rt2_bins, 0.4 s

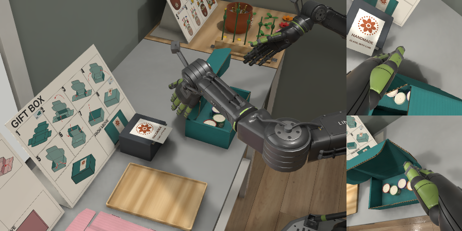R 436 -124 209, -7 90 -42, 87 -15 -46, 29, tips 56 104 74, 26 141 100, 4 153 102, -18 144 98, -40 123 85. L 599 106 211, -13 -90 -41, -62 -25 74, 27, tips 55 -104 74, 26 -139 102, 4 -153 102, -18 -145 97, -40 -123 85. Base. Camera 265 1055 948, 30 -70 -65, -91 -41 1

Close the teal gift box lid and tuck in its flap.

0 174 121 136 132 170 114 179 128 128 128 128 128 128 128 128 128 128 128 128 128 128 128 128 128 128 128 128 128 179 128 128 128 128 128 128 128 128 128 128 128 128 128 128 128 128 128 128
